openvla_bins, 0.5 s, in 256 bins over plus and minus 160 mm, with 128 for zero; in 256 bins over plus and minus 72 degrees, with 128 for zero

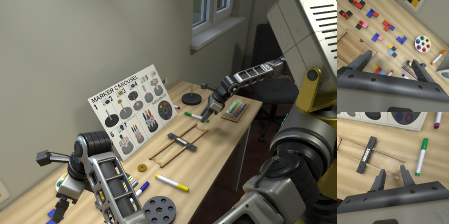R 164 24 1112, -47 69 56, 15 -56 82, 41. L -256 217 604, -47 70 54, 12 -55 82, 110. Base. Camera 732, -3 -83 -56

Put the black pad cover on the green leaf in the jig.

82 160 96 130 157 149 95 128 128 128 128 128 128 255 128 128 128
